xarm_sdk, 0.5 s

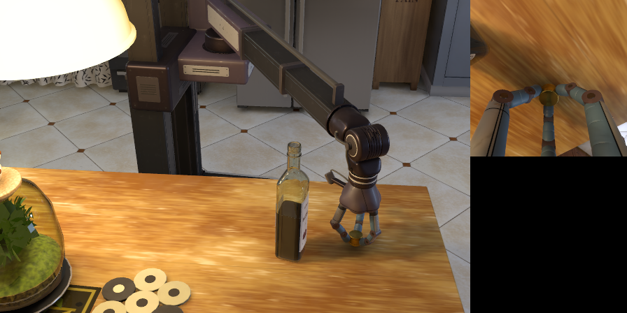R 525 -797 33, 0 0 -100, 93 36 0, 27, tips 0 -22 146, 19 10 146, -18 10 146. Camera 473 -1832 867, -18 83 -52, 98 20 -2
arm.set_servo_cartesian([525.2, -797.2, 32.7, 180.0, 0.0, 110.9])
arm.set_gripper_position(159)
arm.move_thumb(0.0, -21.7, 145.7)
arm.move_index(19.3, 10.4, 145.8)
arm.move_middle(-17.6, 9.9, 146.2)

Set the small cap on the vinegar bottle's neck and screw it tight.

arm.set_servo_cartesian([525.2, -797.3, 88.4, 179.9, 0.0, 110.9])
arm.set_gripper_position(72)
arm.move_thumb(0.0, -9.4, 140.3)
arm.move_index(2.6, 1.7, 137.0)
arm.move_middle(0.4, 0.0, 137.0)
